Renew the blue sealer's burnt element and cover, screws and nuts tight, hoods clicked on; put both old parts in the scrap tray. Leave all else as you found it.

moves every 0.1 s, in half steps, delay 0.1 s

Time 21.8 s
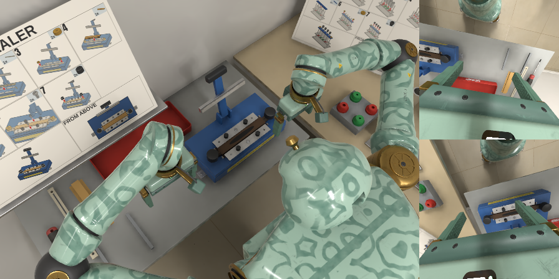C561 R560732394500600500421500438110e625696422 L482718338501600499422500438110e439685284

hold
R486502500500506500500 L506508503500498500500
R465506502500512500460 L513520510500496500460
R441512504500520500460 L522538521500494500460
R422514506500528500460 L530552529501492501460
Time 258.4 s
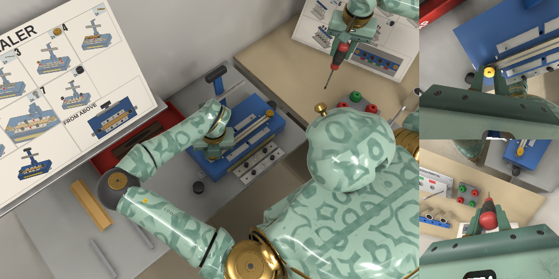C561 R594710436500600500404500530029e661674418 L506762381501600500600499496022e456699330

L501500498502616501500
L501500498499614502500
L503500500499614502500
L503500500502616501500
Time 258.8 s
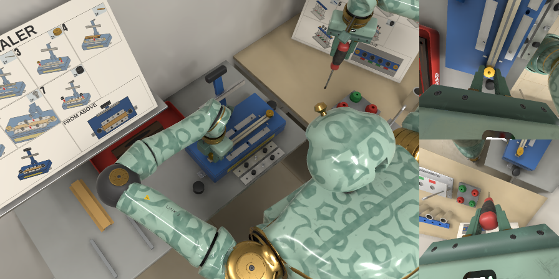C561 R594710436500600500404500530029e661674418 L506762381501600499564499423022e456694330

L503500500500616500500
L501500498500616500500
L501500498500616500500
L501500498500616500500
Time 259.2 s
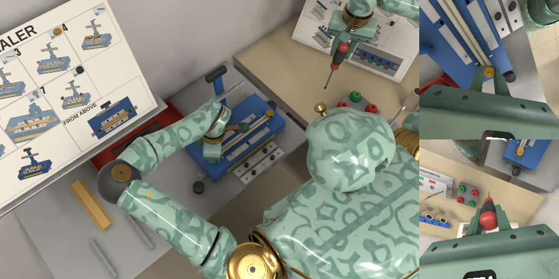C561 R594710436500600500404500530029e661674418 L506762381501600499486500401022e457690330

L503500497500616500500
L503500497502616501500
L503500497502616501500
L503500497500616500500
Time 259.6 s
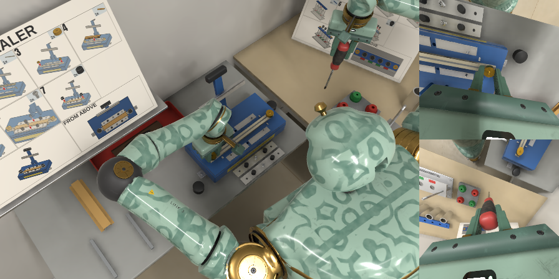C561 R594710436500600500404500530029e661674418 L506762381500600500417500445022e459687330

L503500497499608502500
L503500497499570502500
L501498498500530500500
L501498498
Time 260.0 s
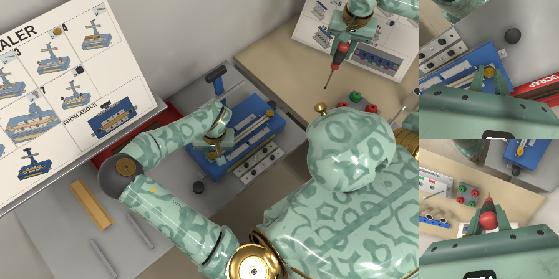C561 R594710436500600500404500530029e661674418 L506762381500600500400500501022e460684331

L501498498500504500500
L501498498500504500510
hold
hold
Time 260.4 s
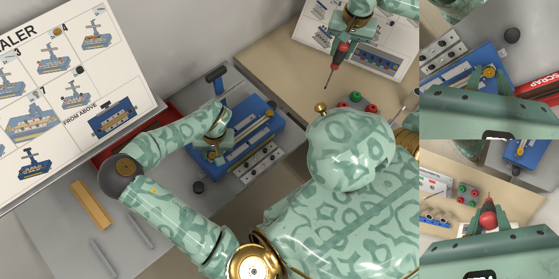C561 R594710436500600500404500530029e661674418 L506762381500600500400500503032e460684331

L498484499500498500500
L497472497502490501500
L491470495503470503500
L482478493506448502503
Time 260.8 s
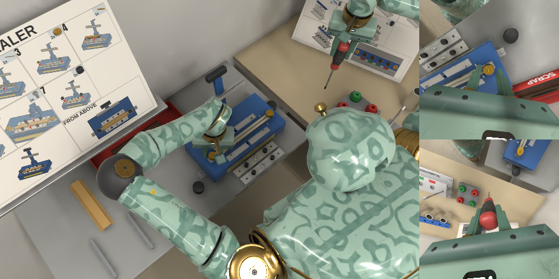C561 R594710436500600500404500530029e661674418 L506758381500600501400500498032e459683330

L469486487509430502500
L457492483509418502500
L444500477510414500500
L436506473513414500500
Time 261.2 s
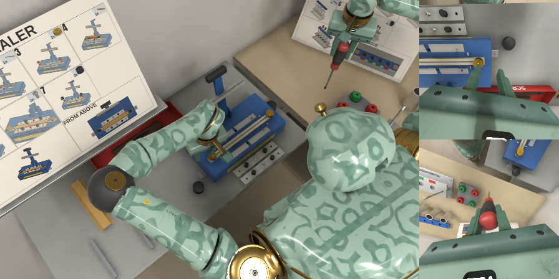C561 R594710436500600500404500530029e661674418 L499756378497600505415500448035e456682323

L429510470513412500500
L426512467514412499500
L423514468515414497500
L421514466515414497500
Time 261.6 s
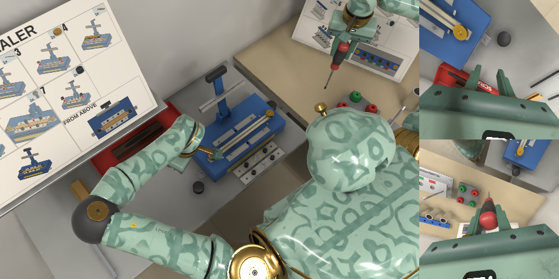C561 R594710436500600500404500530029e661674418 L484758372492599511462508408035e450687309

L421514466517414496500
L426516467518414494500
L427514469519416492500
L429514470521416494500
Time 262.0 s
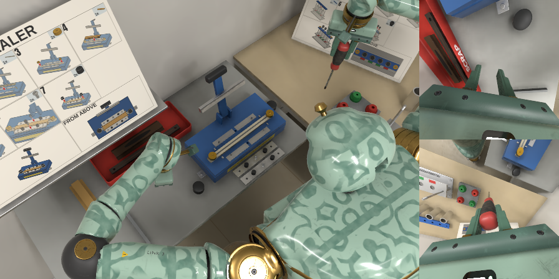C561 R594710436500600500404500530029e661674418 L468762365487598517524519405035e446694293

L429514470522416492500
L429512470522416489500
L428512471523416488500
L428512471526416488500
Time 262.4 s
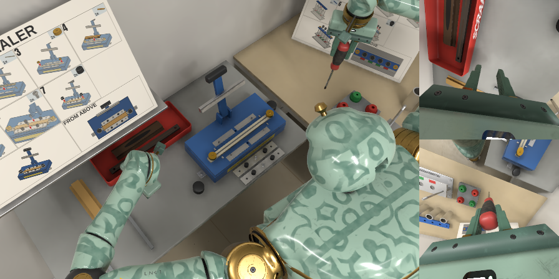C561 R594710436500600500404500530029e661674418 L452765359482596522575528440035e446701279

L429512470527418486500
L429512470526418485500
L429514470527420483500
L428512471530420483500
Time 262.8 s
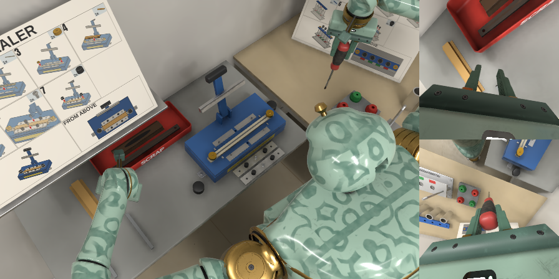C561 R594710436500600500404500530029e661674418 L437768353477594527597524498035e448706268

L429512470528420482500
L434510474528426482500
L448510478523442485500
L464506484516460490500
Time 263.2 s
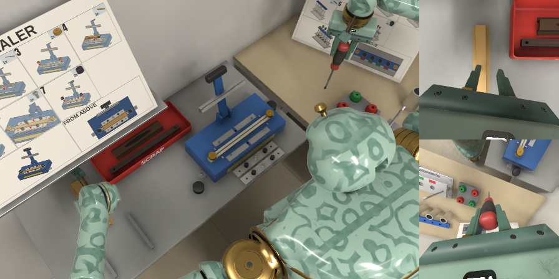C561 R594710436500600500404500530029e661674418 L423770347473591532584506553035e451708261

L481502492509478495500
L491500495504488498500
hold
hold
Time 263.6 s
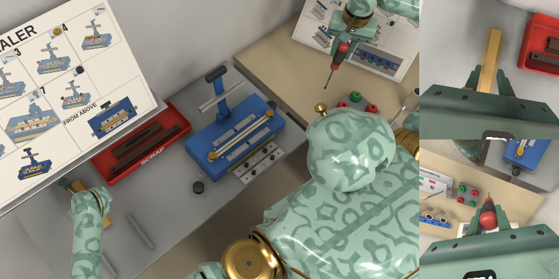C561 R594710436500600500404500530029e661674418 L419771346471590533575500566035e452708259

hold
L498510506
L494522511
L493528512
L494526511e492496516
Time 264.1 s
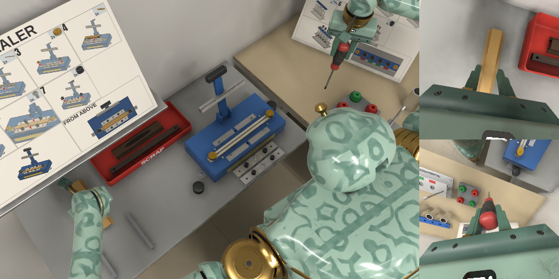C561 R594710436500600500404500530029e661674418 L418773347471590533575500566035e451709260

L495518506
L496508505
hold
hold
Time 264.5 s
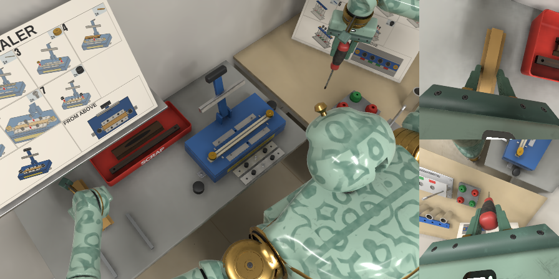C561 R594710436500600500404500530029e661674418 L417778349471590533575500566035e450708263

L500500500500500500464
hold
hold
hold
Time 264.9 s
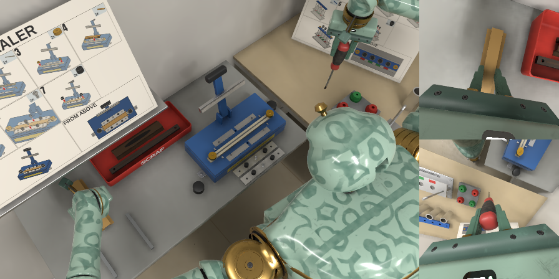C561 R594710436500600500404500530029e661674418 L417778349471590533575500566024e450708263

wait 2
L503484500502502501500
L507468501502506501500
L519458508503516505500
L538458516503526505500
L559458526503534505500
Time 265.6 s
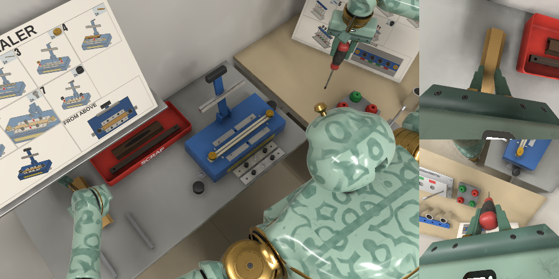C561 R594710436500600500404500530029e661674418 L419773349472589535579500562024e451708261

L578462531499538504500
L591468534495538503500
L599472537492538501500
L602474540490536500500
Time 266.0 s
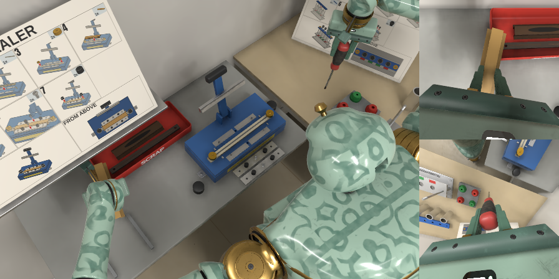C561 R594710436500600500404500530029e661674418 L434765355478588542592504540024e451707261

L603478541490536500500e482482553
L603482541491536498500e483476558
L602484540491538498500
L601484542493538499500
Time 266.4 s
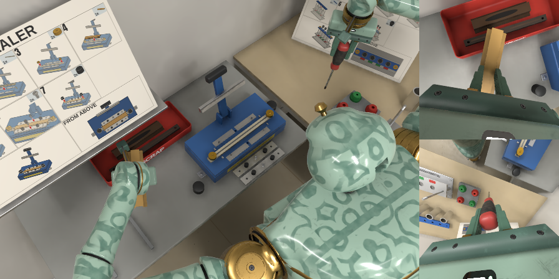C561 R594710436500600500404500530029e661674418 L455760364489591540599506514024e447703271

L602484543494538498500
L604486544495540496500
L602486543495540496500
L601486544495540496500e504480589
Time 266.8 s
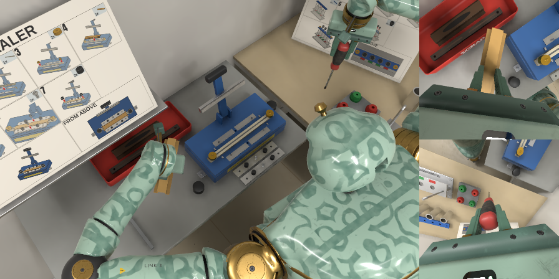C561 R594710436500600500404500530029e661674418 L476757373501593536599505486024e445700288

L601486544497540495500e510478589
L601486547499540494500
L600488549502538494500
L599494550502538494500
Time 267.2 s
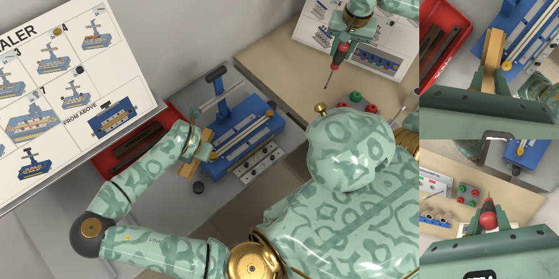C561 R594710436500600500404500530029e661674418 L497754382513594532591501458024e447695307

L597500552505538494500
L593508554506536492500
L586516553508534491500
L565518543508526494500
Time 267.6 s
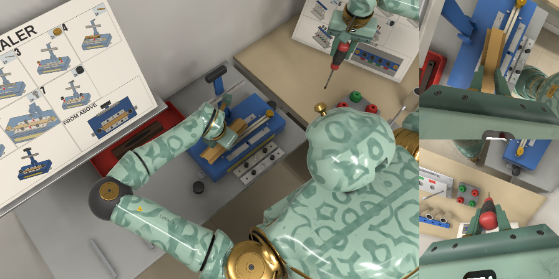C561 R594710436500600500404500530029e661674418 L518755393525593528576499435024e454697326

L545514530507518495500
L524508518505510497500
L511504509503504497500
L505502504501502498500
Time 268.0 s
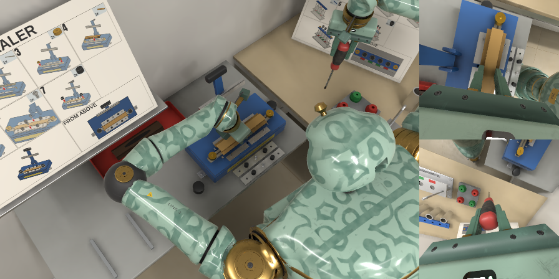C561 R594710436500600500404500530029e661674418 L528758400533590528565499424024e458701335

hold
hold
hold
L503502497507500504500
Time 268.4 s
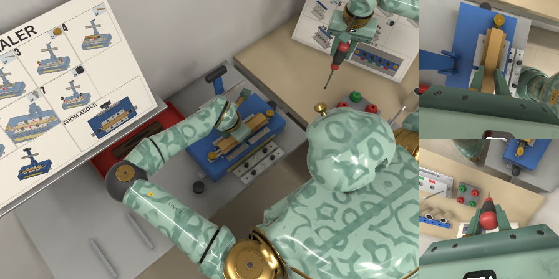C561 R594710436500600500404500530029e661674418 L529758400534590528565499424024e459701335

L504506495515500510500
L504508495519498515500
L503510497520498517500e505484504
L501510498515500513500
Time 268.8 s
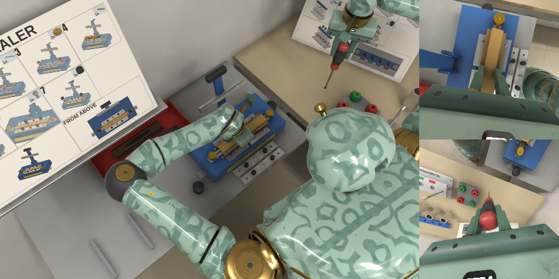C561 R594710436500600500404500530029e661674418 L529760400526589537565512425024e459701335

L501508498
L501506498502500501500
hold
L497502500
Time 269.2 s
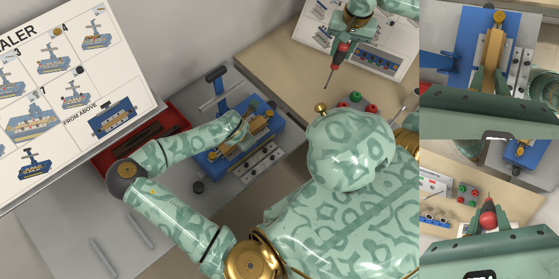C561 R594710436500600500404500530029e661674418 L529761400523588542564519426024e459699336

L496502502497500497500
L496504502488500490500
L499504502480500483500
L499504502480500481500
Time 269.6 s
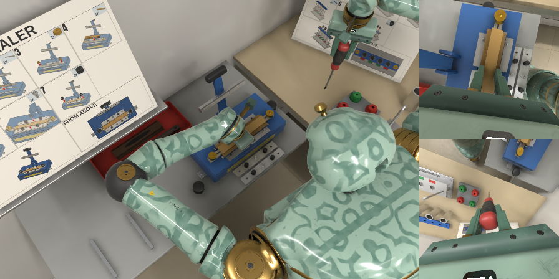C561 R594710436500600500404500530029e661674418 L529762400528589537565511425024e459701335

L500502500486500483500
L500500497
L498502496
L498504496499500502500
